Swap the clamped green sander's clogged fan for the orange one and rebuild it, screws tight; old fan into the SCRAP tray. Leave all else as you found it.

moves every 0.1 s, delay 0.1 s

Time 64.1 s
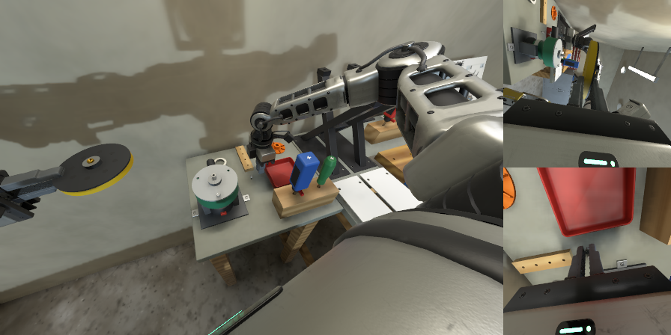C547 R505617349500600500536500407009e567528331 L413560297590500544500400500014e376529208 E470548

R500510500
hold
hold
hold
R500500500500500500512
hold
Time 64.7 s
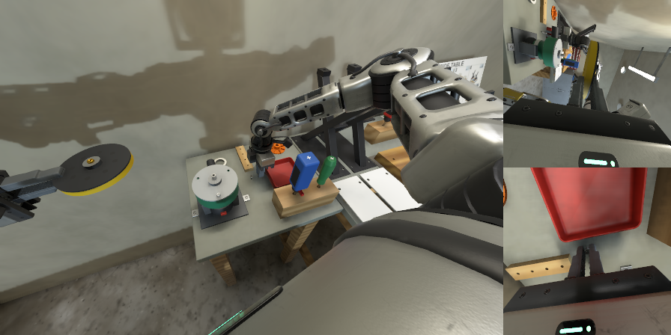C547 R506621350500600500536500407009e566530331 L413560297590500544500400500014e376529209 E470548

hold
hold
hold
hold
hold
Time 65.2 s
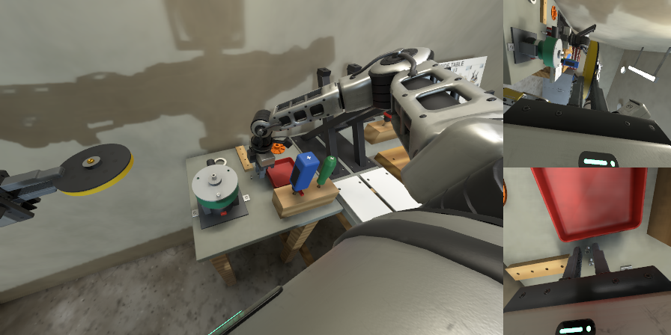C547 R506621350500600500536500407021e566531331 L413560297590500544500400500014e376529209 E470548

hold
hold
hold
R500492500
R500482499
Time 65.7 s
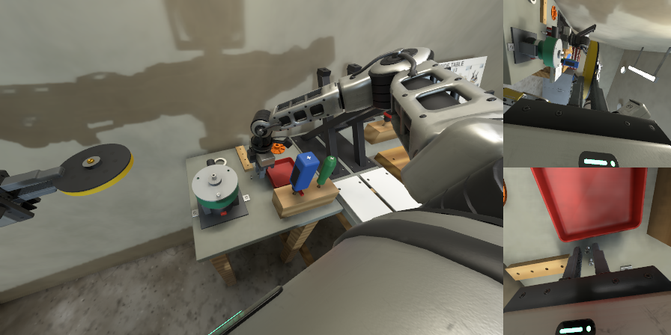C547 R506621350500600500536500407021e566531331 L413560297590500544500400500014e376529209 E470548

R499469497500502500500
R497458495500503500500
R494453491500504500500
R491455486500506500500
R488460481500509500500e498480498
